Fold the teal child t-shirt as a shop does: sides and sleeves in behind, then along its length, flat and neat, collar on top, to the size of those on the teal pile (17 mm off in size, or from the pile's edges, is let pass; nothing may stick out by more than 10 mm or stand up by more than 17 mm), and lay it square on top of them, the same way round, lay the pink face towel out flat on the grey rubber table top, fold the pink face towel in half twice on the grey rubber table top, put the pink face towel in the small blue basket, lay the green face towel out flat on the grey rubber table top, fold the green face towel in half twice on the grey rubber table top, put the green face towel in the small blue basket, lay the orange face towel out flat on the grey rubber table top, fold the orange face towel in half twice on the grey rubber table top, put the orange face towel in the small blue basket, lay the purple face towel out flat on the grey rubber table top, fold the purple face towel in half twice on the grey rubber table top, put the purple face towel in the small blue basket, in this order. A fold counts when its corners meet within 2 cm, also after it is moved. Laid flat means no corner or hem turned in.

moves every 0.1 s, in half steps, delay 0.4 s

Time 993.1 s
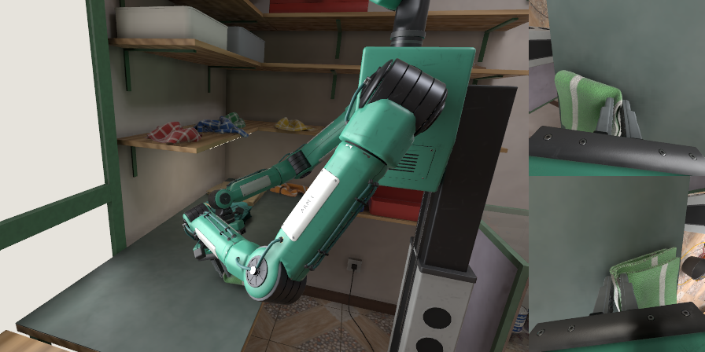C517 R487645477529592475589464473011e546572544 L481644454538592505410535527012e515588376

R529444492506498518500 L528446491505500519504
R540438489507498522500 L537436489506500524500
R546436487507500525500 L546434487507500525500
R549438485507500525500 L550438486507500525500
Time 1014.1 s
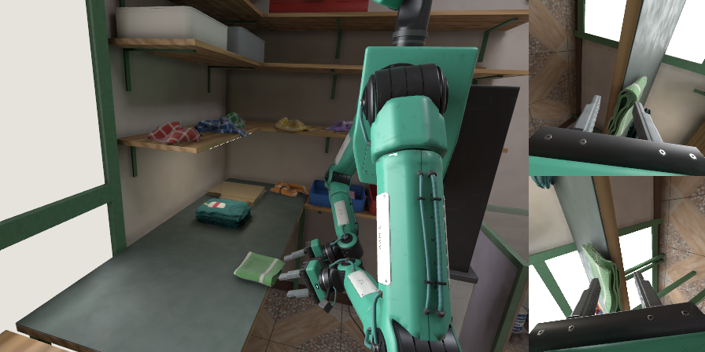C517 R532645469412547510545588487052e588588551 L526644444421547540455412513050e563588334

R477498503 L477496510
R482498504500500500497e484496502 L483494508
R491494505 L491490505
R498486504 L498488501500500500497
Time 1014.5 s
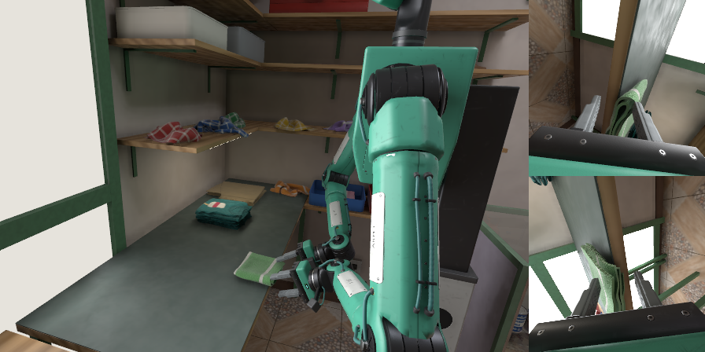C517 R526646469412546510545588487052e586588550 L520645446421547540455412514050e559590337

R504482505 L503486500
R505480506500500500495 L503484500501500502497
R505480509 L501484502
R505482509 L501486502500500500500
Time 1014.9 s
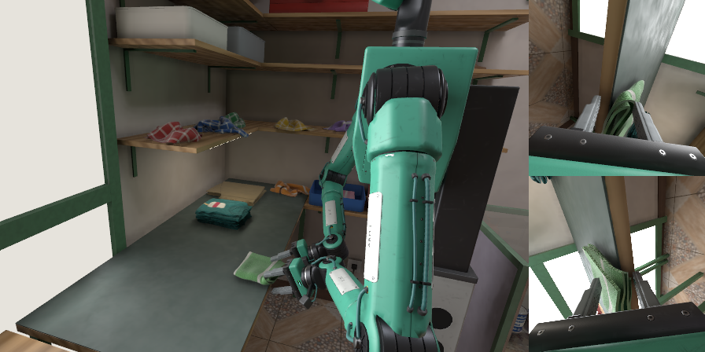C517 R521646470412546510545588486049e583587551 L514644448421547540455412514050e558590338

R503488508 L503488500500500500497
R504492505 L503492500
L503494500
R503496500500500500497
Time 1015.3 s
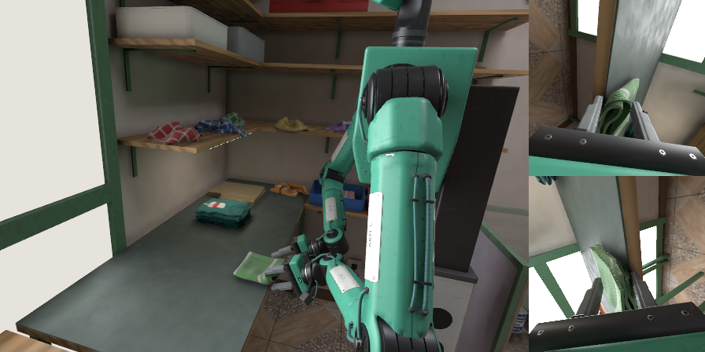C517 R522642471412546510545588486044e584586553 L515642448421546540456412514044e558590338

hold
hold
R500500500
hold
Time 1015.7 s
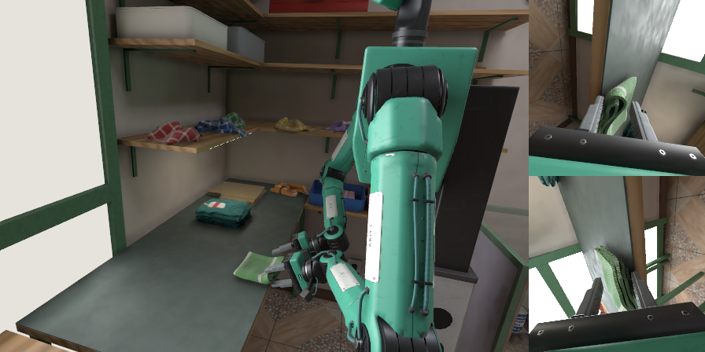C517 R522640473412546509545588486044e584585555 L515640449421546540455412514041e558590337

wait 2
L497498500
L493496498
L493496498500498500500
L495498496502498499493
L499502498
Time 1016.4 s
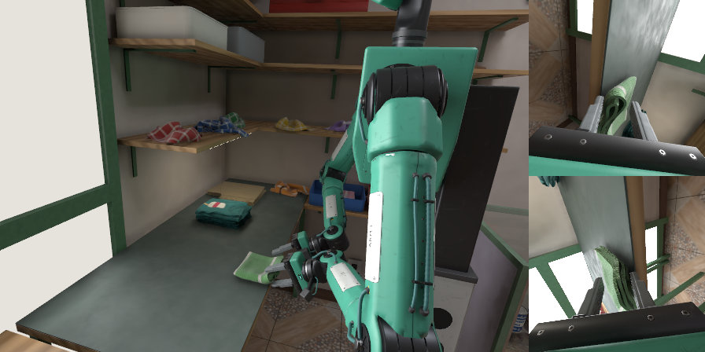C517 R522640473412547509545588486041e584585555 L515640449421546540455412514041e558590337

L502504499500500500493
L504508499
L509510498500500500493
L510510497
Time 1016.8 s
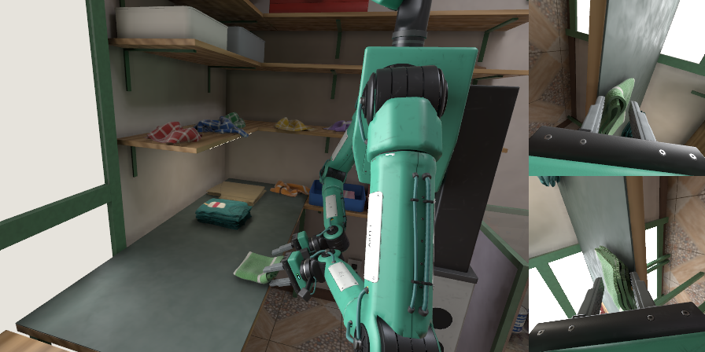C517 R522640473412547509545588486041e584585555 L513639448421546540455412513034e557590337

L508510497500500500493
hold
L503500500500500500497
hold
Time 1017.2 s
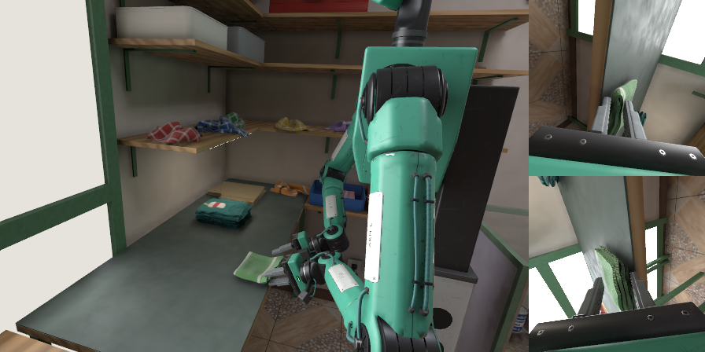C517 R522640473412547509545588486041e584585555 L514641448421546540455412513020e558590337

hold
L502498499500500500496
L502498499500500500496e490500500
L502498499500500500497e491500502
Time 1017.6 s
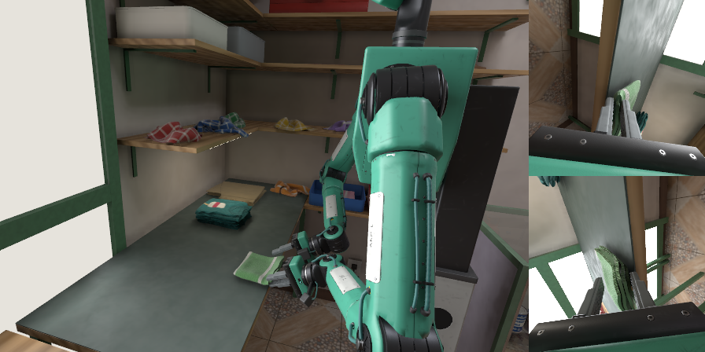C517 R522640473412547509545588486041e584585555 L515643448421546540455412513012e558590337

hold
L503500500500500500497
L503500500500500500504
hold
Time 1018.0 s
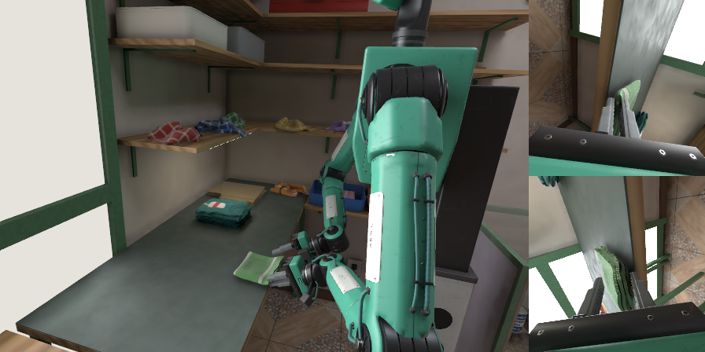C517 R522640473412547509545588486041e584585555 L515642448421547540455412513010e558590337

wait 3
R500496500501500502500
R498494501501500502493
R498496501
R501502502500500500493
R504506499
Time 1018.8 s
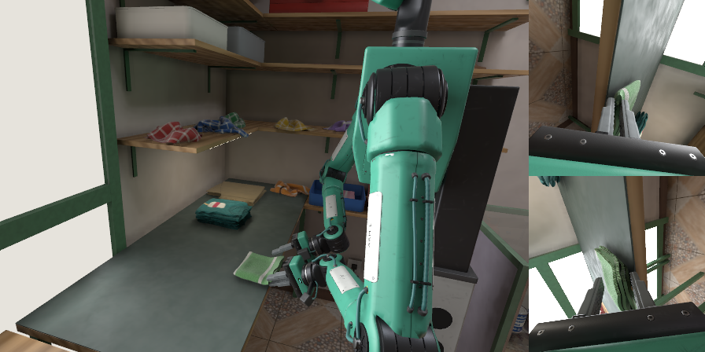C517 R522640473412546510545588486041e584585555 L515643448421547540454412513009e557590337

R507510499500500500493
R509512498
R509510498500500500493
hold
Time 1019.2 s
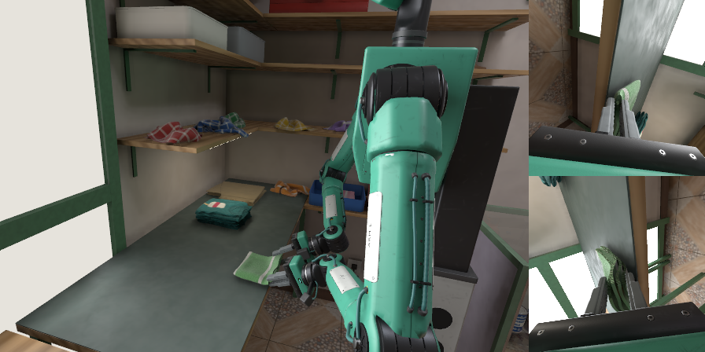C517 R522640473412546510545588487028e584585555 L515643448421547540454412513009e557590337

hold
R502500499
hold
R503498500500500500494
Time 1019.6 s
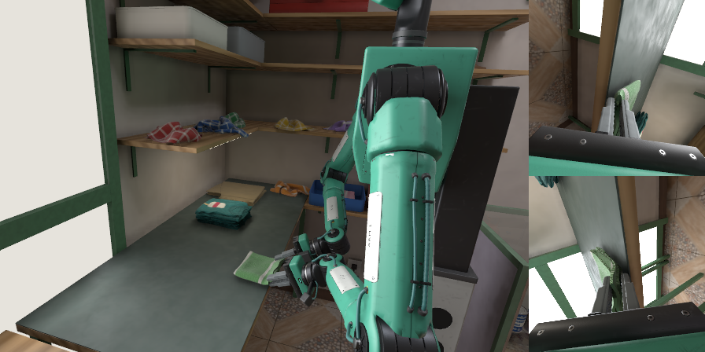C517 R523642473412546510545588487014e585586554 L515643448421547540454412513009e557590337

hold
R500500500500500500496
R500500500
R502498499500500500497
R503498500500500500497
hold
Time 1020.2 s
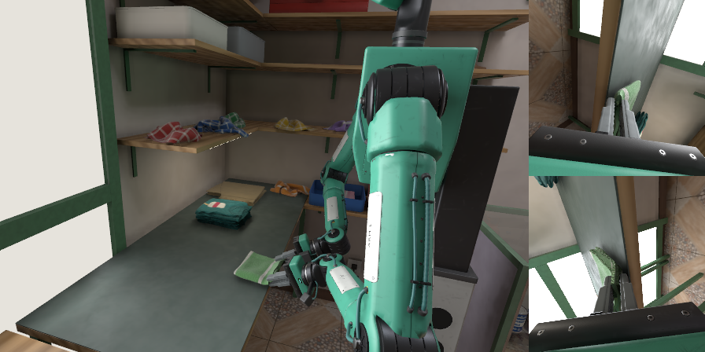C517 R523643473412546510545588487011e585586554 L515643448421547540454412513009e557590337

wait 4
R500490500502500499500e490496503 L500492500
R496480501500500497500 L496482501498502497500
R490466503498500494500 L490470503496502495500
R484456505497500490500 L482458504497500492500
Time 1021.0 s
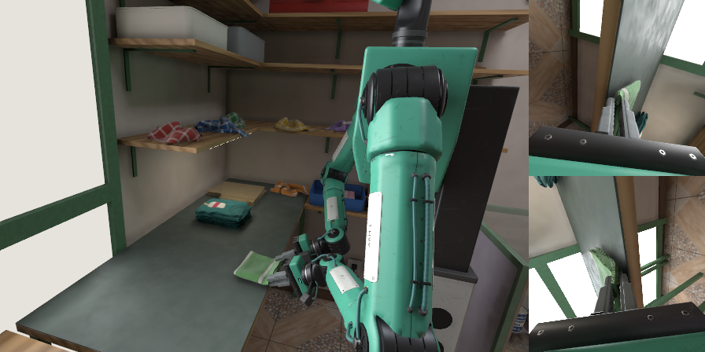C517 R523643473412546510545588487010e585586554 L515643448421547540454412513009e557590337

R472446507497500487500 L472448507496500488500
R465440510496500485500e470474523 L462440509496500485500
R457438513495502484500e463470524 L457438513495498484500
R453440514495502481500e460468524 L453440514494498482500
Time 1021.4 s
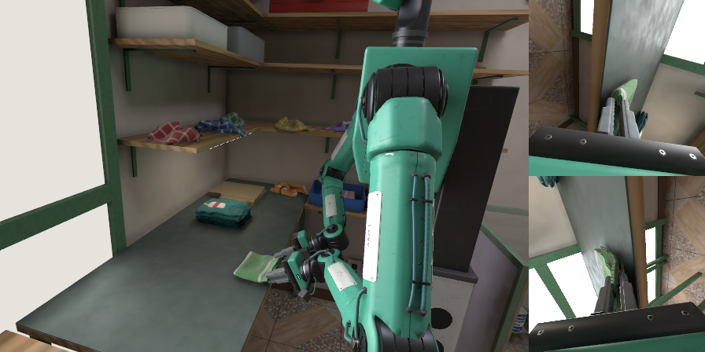C517 R522639473413549509547587486010e583584556 L513639448422549540453413514009e556589337

R451440515494500479500e459468522 L451442515494500479500
R451440515493500478500e458466520 L449444517494502479500
R454440518492504481500e458466515 L449442519494504479500
R458440520494510482500e460468511 L452442522494508479500
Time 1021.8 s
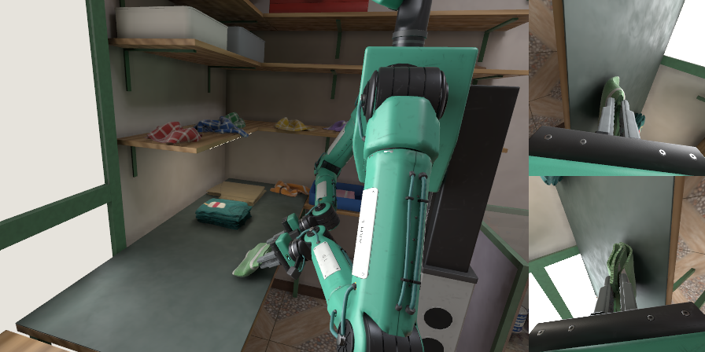C517 R514626475419558508557581484010e578579561 L506627450428558538444419517009e549589337

R468444525495516484500e468478505 L458444530494516482500
R481448525495520486500e476486501 L463448534496520488500
R493458523497518492497 L475458530497518492500
R501470517498514497497 L487472523498514494500
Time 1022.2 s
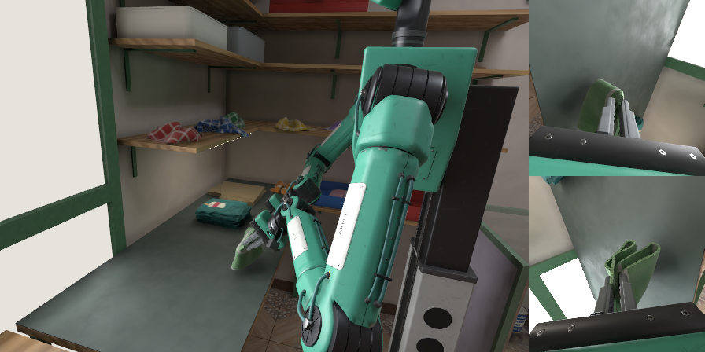C517 R504615479428569506567571480010e569572565 L496616453437569536434428521009e536588343

R503486508499510498497 L496486511
L500494503500502500500
R502498499
R502498499500500500497
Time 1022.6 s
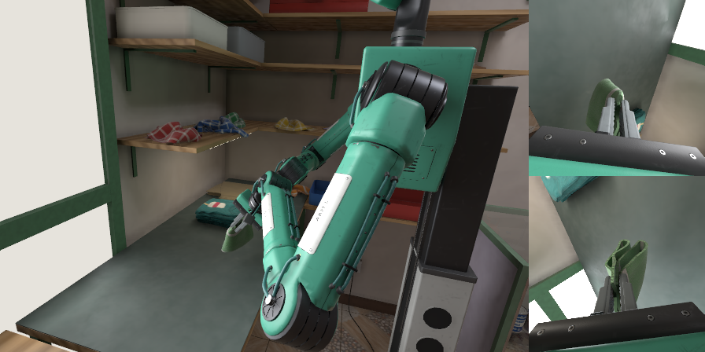C517 R498603485438577511571562468010e563568566 L486604461450577540429437533009e522585349

R502498499500500500497
hold
R503498500500500500497
R503498500500500500497
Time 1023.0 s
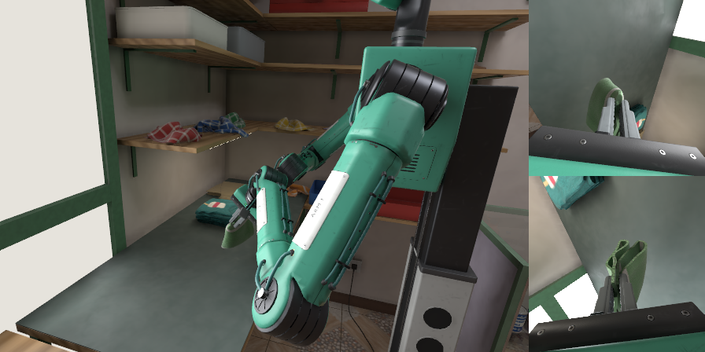C517 R498601486439578514570562465010e563568565 L485602462453578541430438535009e520584351

hold
hold
hold
hold
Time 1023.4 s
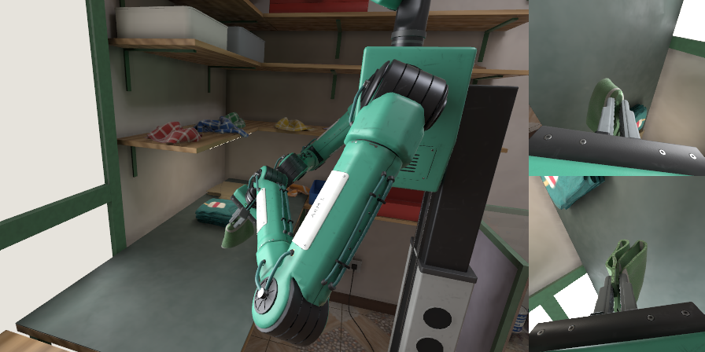C517 R498601486439578514571562466010e563568565 L485602462452578541430438535009e520584351

hold
hold
hold
hold
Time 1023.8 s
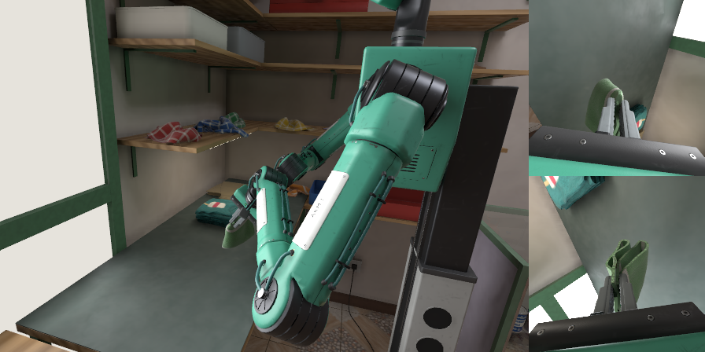C517 R498601486439578514571562466010e563568565 L485602462452578541430438535009e520584350

hold
hold
R502500499e514514495
Re536538482
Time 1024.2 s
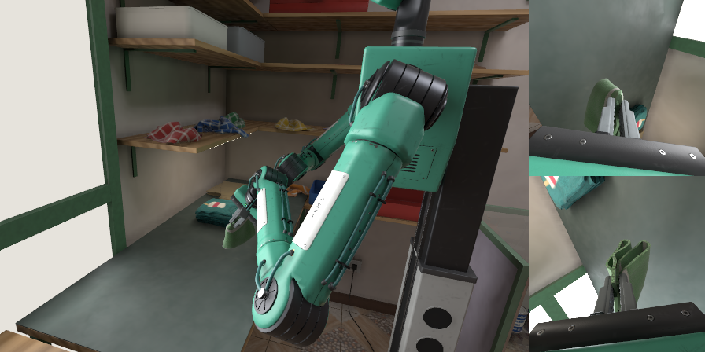C517 R498601486439578514571562466010e563568565 L485602462452578541430438535009e520584350

Re552554469
R503498500498500501497e557556463
R503498500498500501497e558554457
Re556552451
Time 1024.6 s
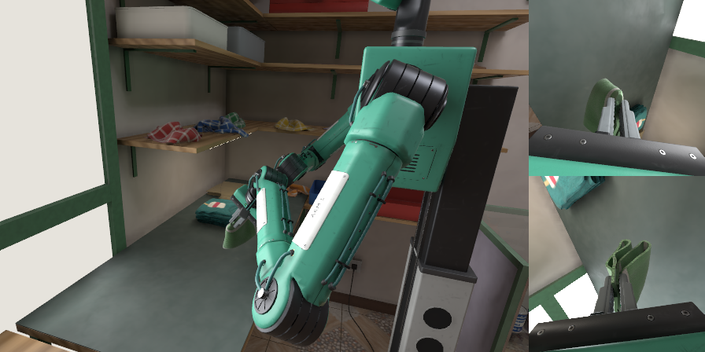C517 R498601486439578514571562466010e564569565 L485602462452578541430438535009e520584350

R503500498e554550445
Re555548440
R502498499500500500497e554544435
Re553540431
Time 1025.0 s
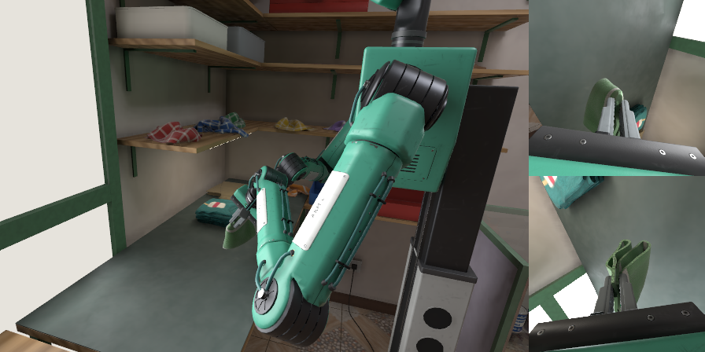C517 R498601486439578513571562465010e576581557 L485602462452578541430438535009e520584350

R503500500500502500497e552536427
R504500499500502500497e548530425
Re529518449
R502498499501500502497
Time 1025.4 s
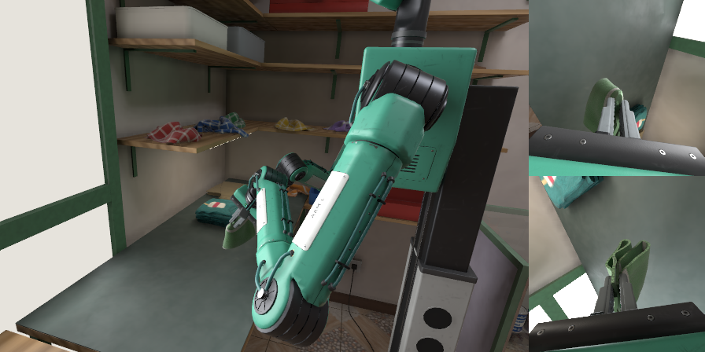C517 R498601486439578513571561465010e588591545 L485602462452578541430438535009e519584351

hold
hold
hold
R504498499499500498497
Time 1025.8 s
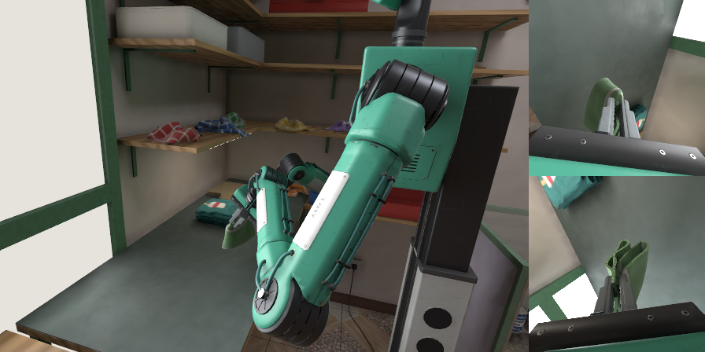C517 R498601486439578513571561465010e598598531 L485602462452578541430438535009e520584351

R503498498499500498497
R502498499 B500499496
R501498502500500500497 B501498488
R502498503500500500497 B502496479
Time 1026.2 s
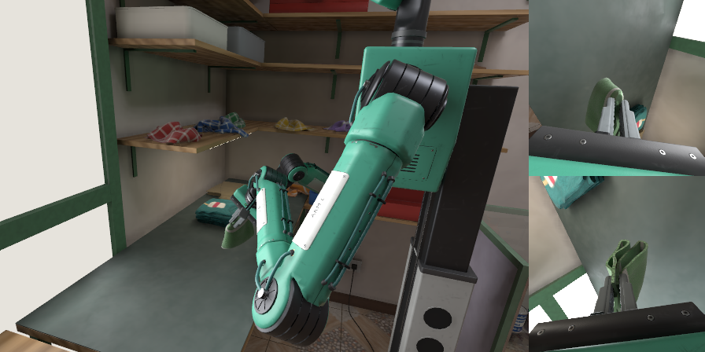C517 R498601486438578514570562465010e598598531 L485602462452578541430438535009e519584351

B502495471
B502494464
B503492456
B504491449
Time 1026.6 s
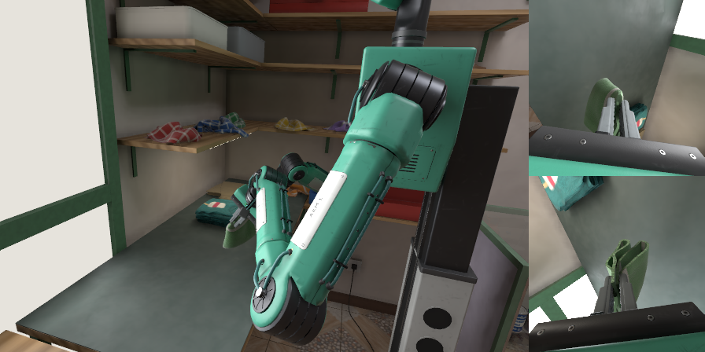C517 R498601487439578515570562464010e599598531 L486602464453578542430438536009e518584352

R503500500 B504490442
B504489436
B504487431
B504486427
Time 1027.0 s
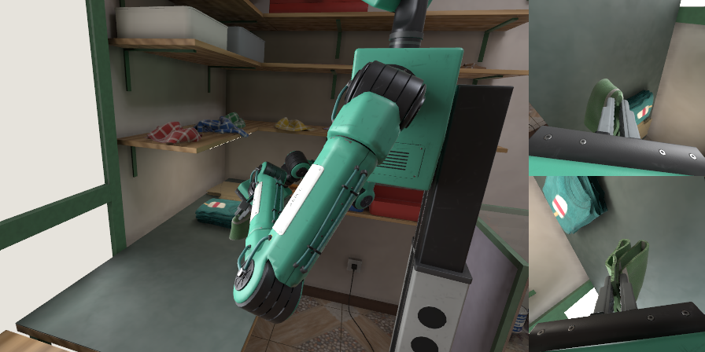C517 R503601499441578520567562458010e609598534 L488602477457578546434438542009e509584365

B505486424
B505486421
B505486419
B505485419
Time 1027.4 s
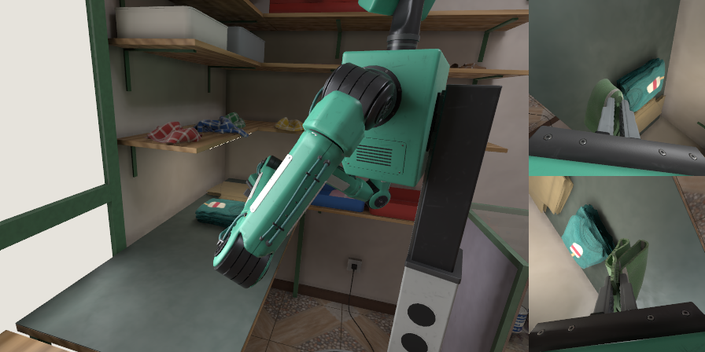C517 R518601524446578532557561445010e627598536 L499602506468578554444438555009e497584389

B505485419
B505486420
B505486421
B505486424
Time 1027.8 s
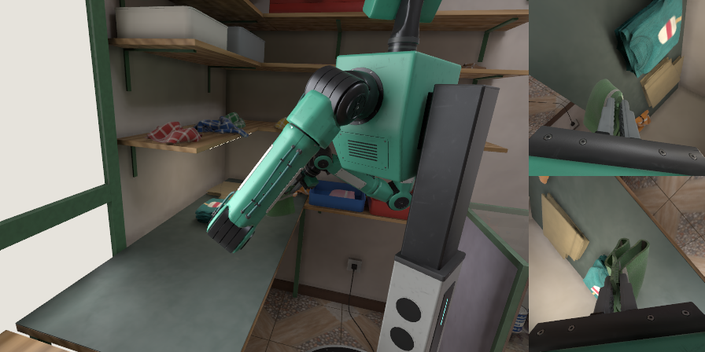C517 R541601548455578544542561433010e650598533 L518602535481578560459438567009e488584422

B504487428
B504488433
R500498497501502502497 B504489438
R500498497501502502497 B504490443
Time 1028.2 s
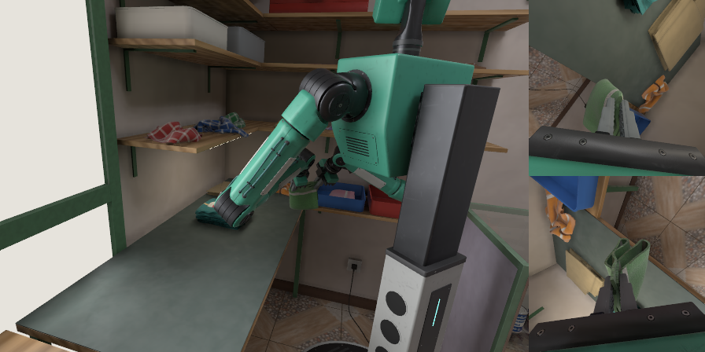C517 R570601566467578553525561425010e672598526 L545602559497578563476438575009e488584457

R500498497500500500497 B503491450
R500498497500500500497 B503492457
R499498498500500500497 B502494465
R499498498500500500497 B502495473
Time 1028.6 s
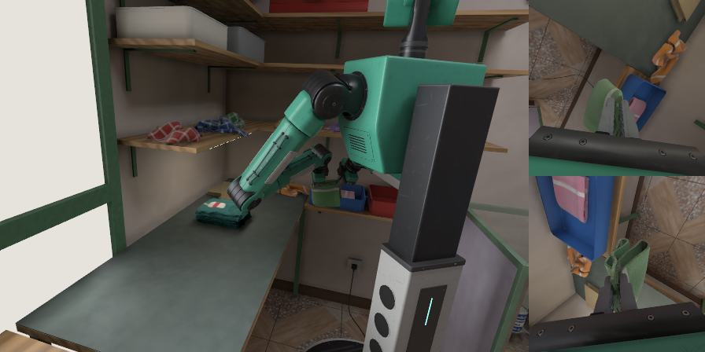C517 R595601575478578559510562422010e689598515 L568602572508578562491438578009e495584486

R499498498500502500497 B501497481
R500498497500502500497 B501498490
R499498498500500500497
R499498498501500502497
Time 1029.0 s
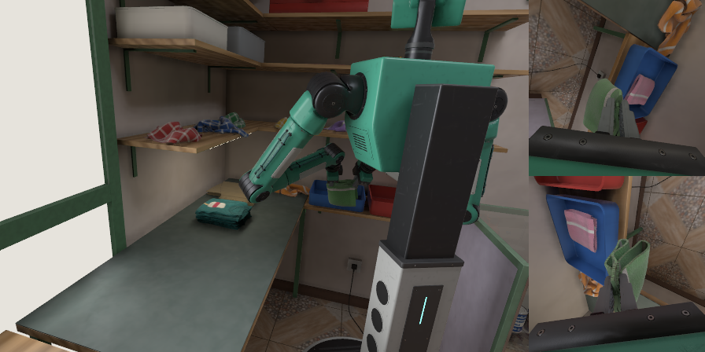C517 R616601579487578561498562421010e698598506 L590602580518578560503438579009e502584503

R500498497501500502497
R500498497500500500497
R500498497500502500497
R502498499500502500497
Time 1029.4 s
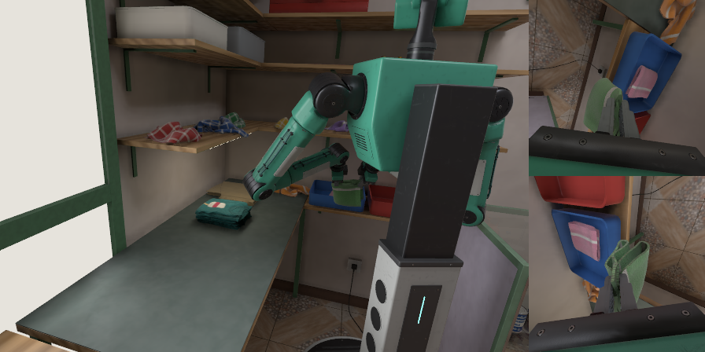C517 R621601579489578562495562421010e701598503 L595602582520578559506438579009e505584508

R500498497500500500497
hold
R502498499501500502497
R502498499501500502497
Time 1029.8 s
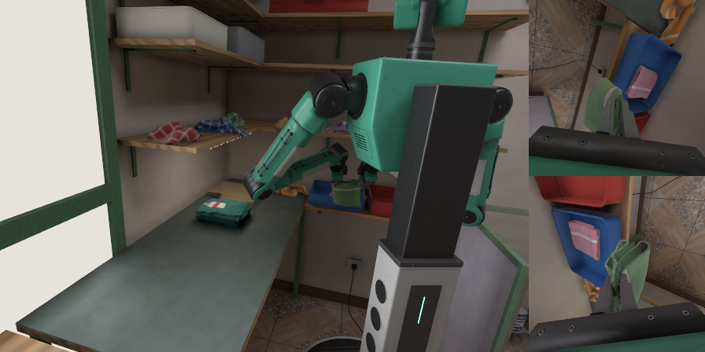C517 R621601579489578562494562422010e701598503 L595602582520578559506438579009e504584508

R500498497500500500497
R494496502500502500497 L495496504
R482490516503506500500 L482490522503504500500
R467486533507508499500 L468486543507508499500
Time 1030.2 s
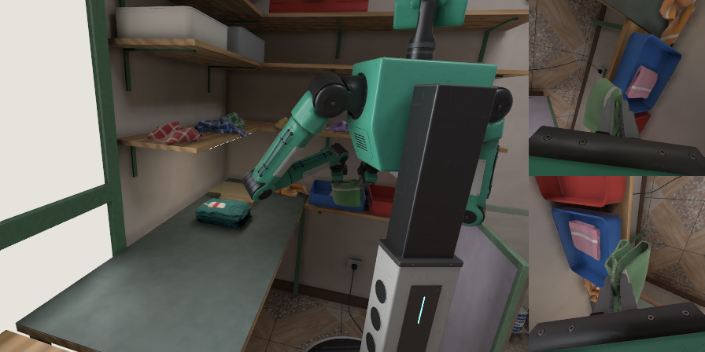C517 R621601579489578562495562422010e701598503 L595602582520578559506438579009e504584508

R455482550509510498500 L457482562509512498500
R452480562510512500497 L454482571512512499500
R460482566511514501497 L463482577512512499500
R475486565513512500497 L475486578512512499500
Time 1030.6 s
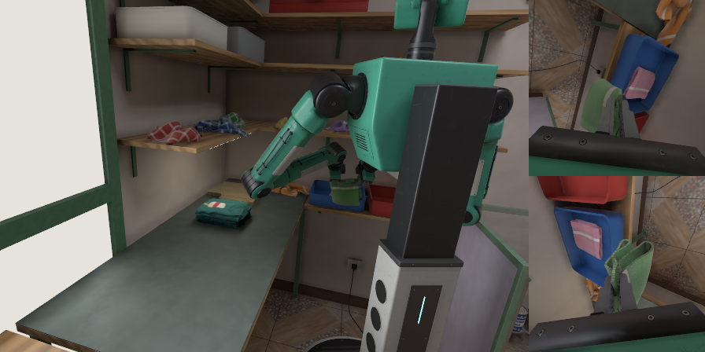C517 R620600581490577563493563422010e698598505 L593601584521577560507438578009e503583509

R489490567512510499497 L489490577512512499500
R497494571512510499497 L497496578512510499500
R502498574512508499497 L503498582512508499500
R506500576512506499497 L510500584510506497500
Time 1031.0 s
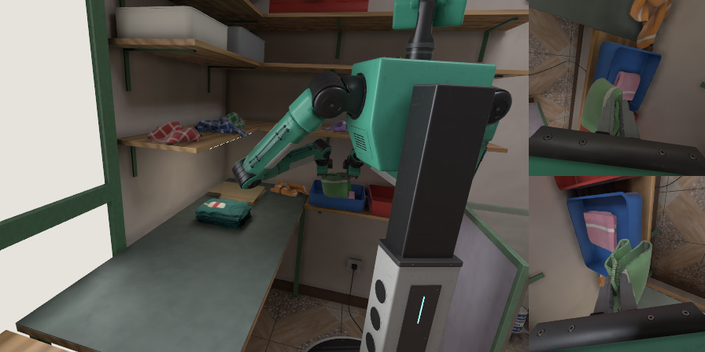C517 R609597596497572569487569428010e685598514 L583597601528572564513432572009e494575513

R513502581512506499497 L514504586510506497500
R517504578510506500497 L517506581512506499500
R517504561507504499497 L515504562509504498500
R514502537504502499497 L512502539
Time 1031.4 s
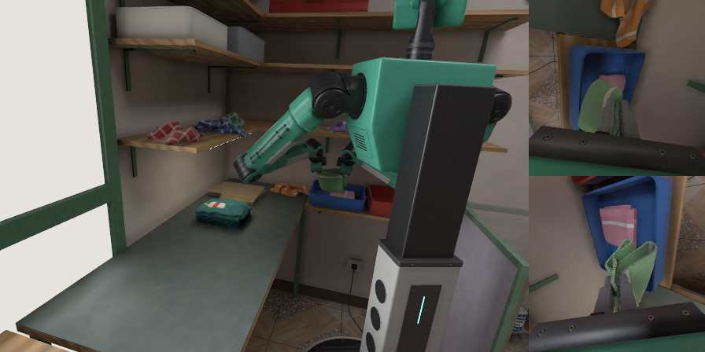C517 R608596612503566575484574435010e679595523 L583597620533566567517426565009e495571520

R508500514504500499497 L507500515503500500500
R503498500503500500497
R502498496501500502497
R500496497500500500497
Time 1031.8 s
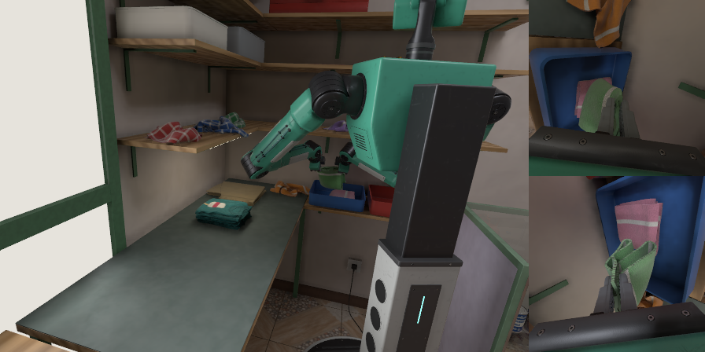C517 R611598628507562578482578440010e678592530 L585598636537562569518422560009e501570529

R502498499502500499497
R502498499503500500497
R503498498501500502497
R502498496500500500497
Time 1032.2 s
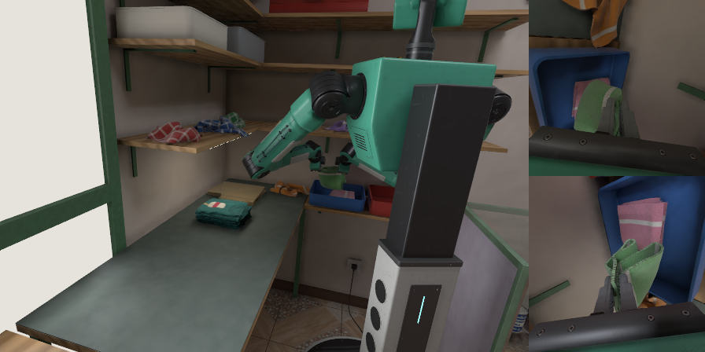C517 R611598628507561579482579441010e678592531 L586598637537561570518421559009e502570530

hold
R502498499500502500497 L503498498
R502496499501502502497
R502496499503500500497
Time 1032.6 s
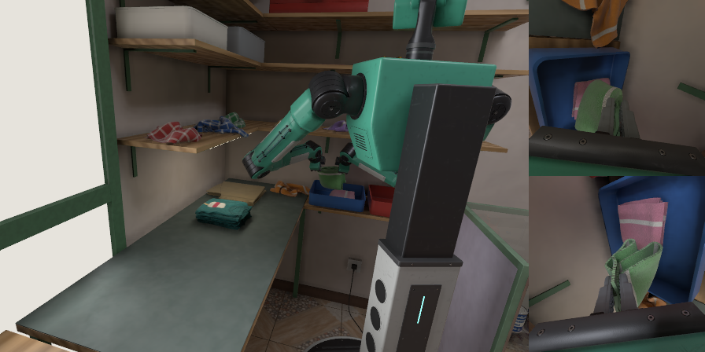C517 R611598629507561579482579441010e679592531 L586598637537561570518422559009e502570530

hold
R500498497500500500497
R500498497500500500497
R502498499500500500497
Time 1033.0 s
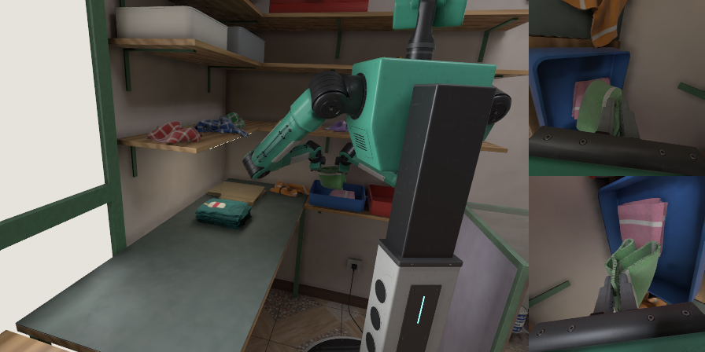C517 R611598629507561579482579441010e678591531 L586598637537561570518422559009e502570530

R502498499500500500497
R503498498501500502497
R503498498501500502497
hold
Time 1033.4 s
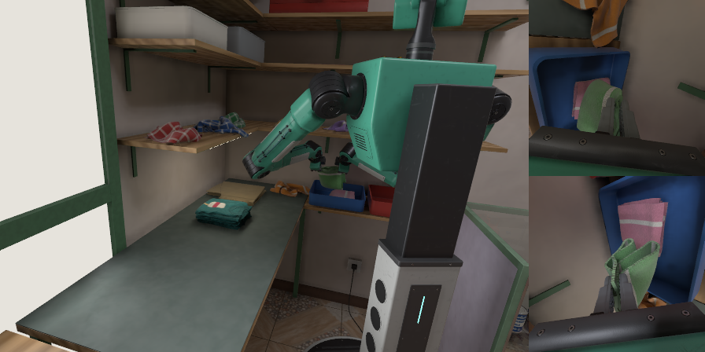C517 R611598628507561579483579441010e678591531 L586598637537561570518422559009e502570530

hold
hold
hold
hold
